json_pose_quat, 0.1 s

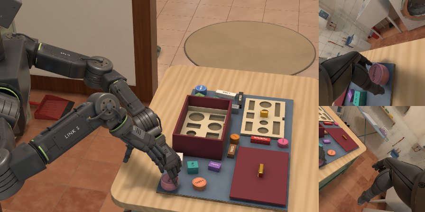R 462 -402 293, 0 0 -100, 97 -25 0, 81, tips 13 -10 103, 18 89 104, 3 90 105, -11 90 102, -24 88 86. L 562 -192 44, 19 9 -98, -45 89 0, 48, tips 13 3 104, 13 -78 107, 5 -37 62, -8 -34 56, -18 -33 50. Base. Camera 364 -1503 1180, 11 83 -54, 99 -14 -2
{"right": {"position": [0.462, -0.402, 0.293], "rotation": [0.001, -0.789, -0.614, 0.001], "gripper": 0.081, "thumb": [0.013, -0.010, 0.103], "index": [0.018, 0.089, 0.104], "middle": [0.003, 0.090, 0.105], "ring": [-0.011, 0.090, 0.102], "little": [-0.024, 0.088, 0.086]}, "left": {"position": [0.562, -0.192, 0.044], "rotation": [0.104, -0.229, 0.968, 0.024], "gripper": 0.048, "thumb": [0.013, 0.003, 0.104], "index": [0.013, -0.078, 0.107], "middle": [0.005, -0.037, 0.062], "ring": [-0.008, -0.034, 0.056], "little": [-0.018, -0.033, 0.050]}, "base": [0.000, 0.000, 0.000]}

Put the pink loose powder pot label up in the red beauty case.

{"left": {"position": [0.562, -0.193, 0.036], "rotation": [0.104, -0.229, 0.968, 0.023], "index": [0.013, -0.081, 0.105]}}
